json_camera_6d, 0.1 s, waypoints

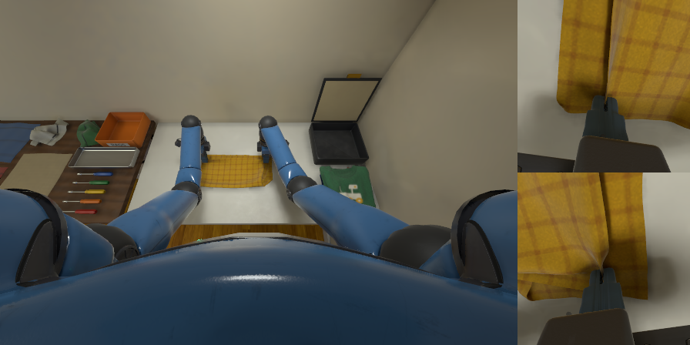R 38 -65 898, 0 60 80, 0 -80 60, 2. L -280 -66 898, 1 61 80, -1 80 -61, 2. Base. Head 0 63. Camera 796, 0 -46 -89
{"right": {"position": [0.038, -0.065, 0.898], "rotation": [-1.000, -0.003, -0.001, 0.002, -0.801, 0.599], "gripper": 0.002}, "left": {"position": [-0.280, -0.066, 0.898], "rotation": [1.000, 0.001, -0.007, -0.005, 0.796, -0.606], "gripper": 0.002}, "base": [0.000, 0.000, 0.000], "head": [0.003, 1.098]}

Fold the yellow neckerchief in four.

{"right": {"position": [0.040, -0.068, 0.901], "rotation": [-1.000, -0.003, -0.001, 0.002, -0.806, 0.592], "gripper": 0.015}, "left": {"position": [-0.279, -0.070, 0.901], "rotation": [1.000, -0.002, -0.014, -0.006, 0.804, -0.595], "gripper": 0.015}, "base": [0.000, -0.001, 0.000], "head": [0.006, 1.097]}
